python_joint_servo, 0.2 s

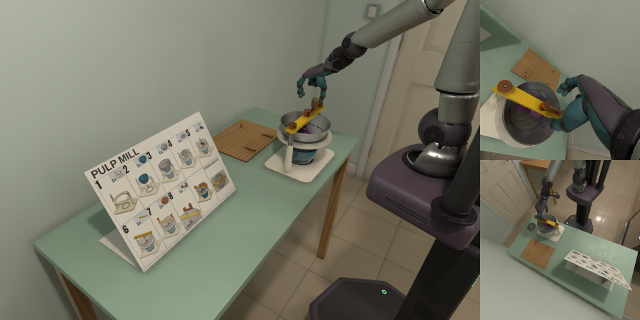R joints 2 6 -4 121 18 14 -33, 500 -20 277, 7 -12 -99, 98 17 5, 60, tips 15 9 124, 23 84 126, 7 84 125, -10 40 66, -21 39 60. Torso joints 725. Base. Camera -158 860 719, 64 -53 -56, -64 -77 1
arm.servo_j([0.036, 0.103, -0.062, 2.108, 0.316, 0.241, -0.583])
arm.gripper.move(0.060)
arm.move_thumb(0.015, 0.009, 0.124)
arm.move_index(0.023, 0.084, 0.126)
arm.move_middle(0.007, 0.084, 0.125)
arm.move_ring(-0.010, 0.040, 0.066)
arm.move_little(-0.021, 0.039, 0.060)
torso.move(0.725)
base.move(0.000, 0.000, 0.000)

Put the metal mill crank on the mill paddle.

arm.servo_j([0.016, -0.074, -0.106, 2.144, 0.212, 0.333, -0.385])
arm.move_index(0.023, 0.085, 0.126)
